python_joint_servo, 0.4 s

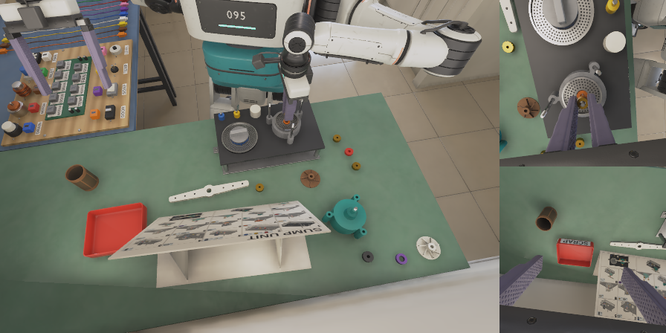R joints 151 75 -112 117 -72 91 -154, 418 -320 1125, 46 14 -88, -30 95 0, 128. L joints 105 49 -86 139 -72 93 20, 278 166 945, 0 1 -100, -94 -34 0, 17. Torso joints 304. Base. Camera 769 166 1572, -43 -11 -90, -18 98 -3
right.servo_j([2.636, 1.309, -1.951, 2.035, -1.251, 1.580, -2.696])
right.gripper.move(0.128)
left.servo_j([1.829, 0.861, -1.506, 2.422, -1.263, 1.623, 0.354])
left.gripper.move(0.017)
torso.move(0.304)
base.move(0.000, 0.000, 0.000)

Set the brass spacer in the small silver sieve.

left.servo_j([1.823, 0.869, -1.506, 2.427, -1.273, 1.616, 0.350])
left.gripper.move(0.000)
